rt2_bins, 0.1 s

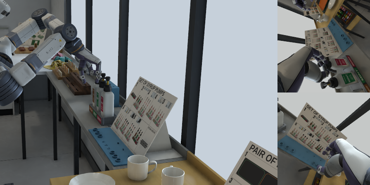R 420 -423 312, 1 1 -100, 100 0 1, 23, tips 15 20 124, 15 73 125, 7 43 74, -10 40 66, -22 39 60. L 503 -46 272, 47 5 -88, -10 100 0, 17, tips 15 -30 124, 23 -61 125, 6 -63 125, -10 -43 56, -22 -42 51. Base. Camera 36 -1906 659, 36 90 -25, 93 -37 4

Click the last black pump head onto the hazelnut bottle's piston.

0 128 128 128 128 128 128 193 128 128 128 128 128 128 128 128 128 128 128 128 128 128 128 133 143 128 128 128 149 249 128 128 128 128 128 128 128 128 128 128 128 128 128 128 128 128 128 128
